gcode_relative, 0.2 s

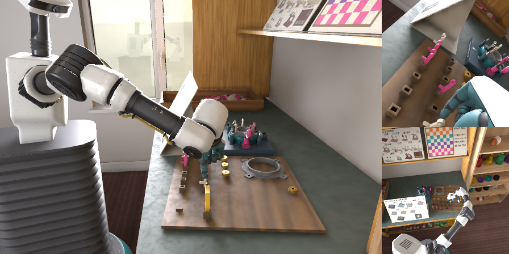R 476 -484 82, 0 0 -100, 41 91 0, 8, tips 15 30 124, 16 63 125, 6 44 75, -10 40 66, -21 39 60. Base. Camera 210 -1144 477, 30 89 -34, 94 -33 -2

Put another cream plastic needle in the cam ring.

G91 G1 X0.0 Y0.0 Z0.0 A0.0 B0.0 C0.0 S3.5
M100 (thumb) -0.1 6.0 0.0
M100 (index) 0.2 -3.5 1.0
